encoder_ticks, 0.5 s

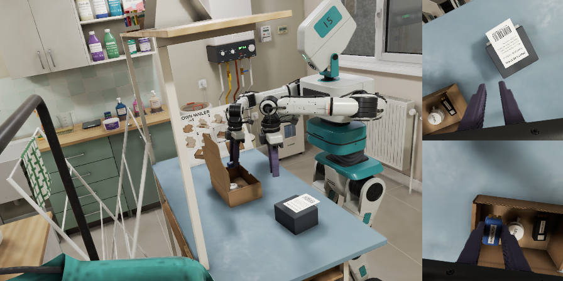R joints 87 18 -80 77 77 -94 59, 562 -73 109, 16 -1 -99, 1 100 -1, 32. L joints 113 42 -104 81 106 -94 23, 527 266 196, 1 0 -100, 26 97 1, 26. Torso joints 391. Base. Camera 1037 1250 773, -26 -90 -36, -93 33 -15
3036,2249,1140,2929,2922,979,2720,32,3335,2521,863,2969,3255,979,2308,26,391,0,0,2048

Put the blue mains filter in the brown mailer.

2959,2225,1082,2883,2864,1085,2721,22,3335,2522,863,2968,3256,978,2307,26,391,0,0,2048
